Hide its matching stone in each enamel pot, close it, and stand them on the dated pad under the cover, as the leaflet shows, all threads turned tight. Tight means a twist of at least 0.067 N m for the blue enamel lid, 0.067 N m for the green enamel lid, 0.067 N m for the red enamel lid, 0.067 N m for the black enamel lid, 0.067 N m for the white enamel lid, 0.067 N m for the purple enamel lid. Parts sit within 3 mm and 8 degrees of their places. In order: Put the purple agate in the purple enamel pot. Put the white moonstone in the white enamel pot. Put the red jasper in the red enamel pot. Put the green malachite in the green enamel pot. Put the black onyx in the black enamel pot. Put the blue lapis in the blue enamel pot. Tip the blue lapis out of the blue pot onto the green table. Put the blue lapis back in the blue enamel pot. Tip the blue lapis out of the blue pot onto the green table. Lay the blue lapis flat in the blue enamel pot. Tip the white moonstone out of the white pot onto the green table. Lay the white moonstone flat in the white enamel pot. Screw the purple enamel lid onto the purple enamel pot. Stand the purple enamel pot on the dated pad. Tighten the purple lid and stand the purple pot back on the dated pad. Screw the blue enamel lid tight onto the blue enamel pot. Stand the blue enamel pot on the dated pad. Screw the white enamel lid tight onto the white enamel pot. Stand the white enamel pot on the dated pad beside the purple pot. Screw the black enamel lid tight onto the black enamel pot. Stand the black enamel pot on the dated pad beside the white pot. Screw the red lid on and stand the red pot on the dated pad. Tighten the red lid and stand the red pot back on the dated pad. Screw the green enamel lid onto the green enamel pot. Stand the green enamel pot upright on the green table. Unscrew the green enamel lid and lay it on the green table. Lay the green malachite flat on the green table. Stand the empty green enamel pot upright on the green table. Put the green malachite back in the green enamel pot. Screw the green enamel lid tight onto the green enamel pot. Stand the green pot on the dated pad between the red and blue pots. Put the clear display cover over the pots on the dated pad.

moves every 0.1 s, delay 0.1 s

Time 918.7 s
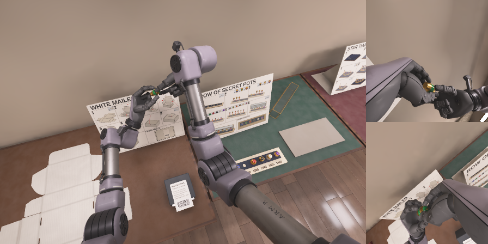C560 R475622358415548479527575561011t515535624i522561625m505560625r488543556l472540551e522618281 L469625357586457527538521410024t515473625i522434626m505434625r489460566l473462559e446633245 E483560

R500500500510496503500t501516494 L500499500493503498500
R500500500
hold
hold
hold
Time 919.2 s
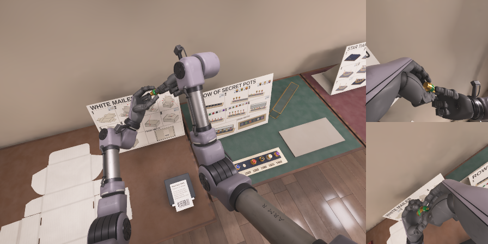C560 R475622358414547480521568570011t515534624i522561625m505560625r488543556l472540551e522622278 L469625357586457527535513407024t515473625i522434626m505434625r489460566l473462559e447635242 E483560

Rt502517494i500491497
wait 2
R500500501499498499500 Lt500495500i500505500m500503501
R499499501498497497500 Lt500494500i499506500m500504501
R499499502497497497500 L500500501501499500500t500494500i499506500m500505500
R499499501497498498500 L499500501502499501500t500494498i500503499m500504498
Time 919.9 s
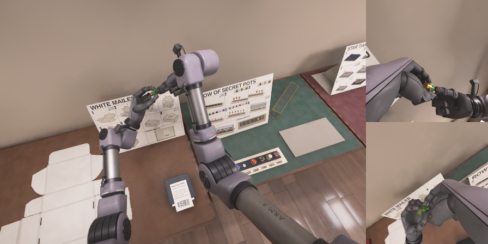C560 R475622359416549477522569569011t515534624i522561625m505560625r488543556l472540551e522620279 L469625357586457527536513407019t515470625i522437626m505435626r489460566l473462559e447635242 E483560

L500500500502499501500t500491497i500504498m500504497r500500498l500500498
R500500500499500500500 L500500500502499501500t501486496i499508497m500507497r500500497
R500500500498501500500 Lr500500497l500500497
R500500500 L500500500502500500500t501486496i499509498m500506499r500500497
R500499500498501499500 L500500500t501484496r500500497l500500498
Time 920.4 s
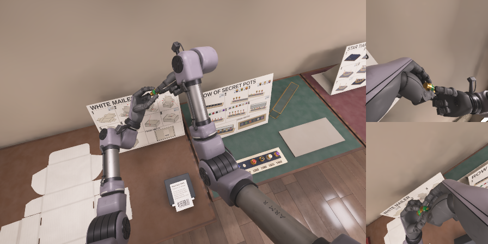C560 R475622359417549475522571567011t515535624i522561625m505560625r488543556l472540551e522618281 L469625357586457527537516409015t516468625i522438625m505439624r489460563l473462557e447635243 E483560

L500500500501499500500t501483495i499510497m500506498l500499498
L501500499t501482494r500499498
R500500500499500500500 Li499511496m500507497r500499498l500499498
R500500500 Lt501484495i499510497m500506498r500499497l500499498
R500500500499501500500 L500500500t500486496i499509497m500505498l500499498
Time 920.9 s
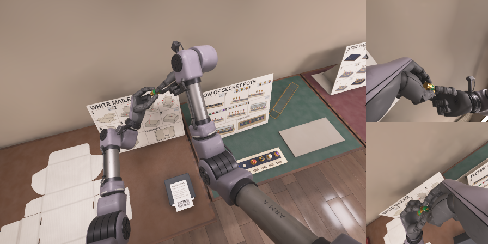C560 R475622359417549475523572565011t514535624i522561625m505560625r488543556l472540551e522618282 L469625357586457528538517409014t516468625i522438626m505439625r488459559l473461554e447635243 E483560

Lt500487496r500499498l500499498
R500500500499500500500 Lt500488497i499508498m500504499r500499498
Rt504518494m500490495 Lt500489497i499507498
Lm500503499
Lt500490497
